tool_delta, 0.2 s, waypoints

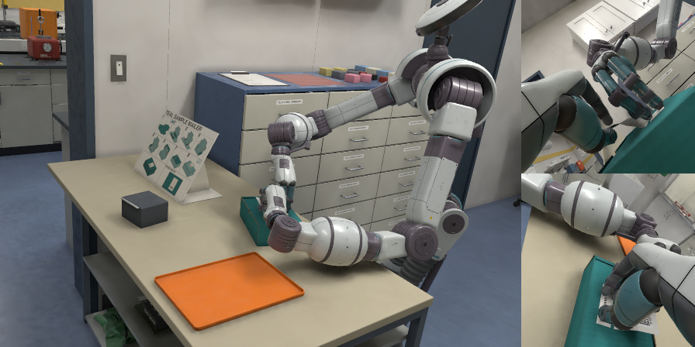R 142 663 1566, 0 100 0, 4 0 -100, 18, tips 21 39 153, 30 77 155, 6 77 155. L 66 645 1527, -39 47 79, -4 85 -52, 0, tips 21 -45 153, 24 -73 155, 9 -55 80. Base. Camera 759, 3 33 94, 100 -9 0

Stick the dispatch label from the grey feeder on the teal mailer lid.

R499500509499500500502t500498501i499500500m500500500 L499501499500500500509t500510500i500498500m500500509 B500500500
